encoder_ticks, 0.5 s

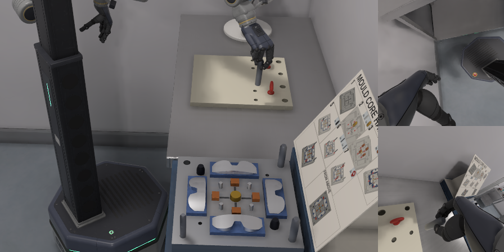R joints -34 82 99 106 -87 -47 11, 416 -432 185, -1 -1 -100, 15 -99 1, 12, tips 16 33 124, 24 59 125, 7 60 125, -10 43 56, -22 42 51. L joints -11 -41 13 135 -1 -100 0, 117 258 63, -67 14 -73, -75 -9 66, 96, tips 15 12 123, 21 -106 124, 4 -106 125, -13 -107 122, -28 -104 102. Torso joints 690. Base. Camera -598 -1546 1087, 43 66 -62, 84 -54 1
1665,2979,3171,3253,1060,1511,2175,12,16,33,124,24,59,125,7,60,125,-10,43,56,-22,42,51,1924,1581,2196,3588,2038,912,2043,96,15,12,123,21,-106,124,4,-106,125,-13,-107,122,-28,-104,102,690,0,0,2048

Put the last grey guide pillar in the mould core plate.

1778,2960,3183,3336,1032,1490,2266,0,17,48,119,23,52,123,6,51,121,-10,42,56,-22,42,51,1925,1581,2197,3588,2038,912,2042,96,15,12,123,21,-106,124,4,-106,125,-13,-107,122,-28,-104,102,690,0,0,2048
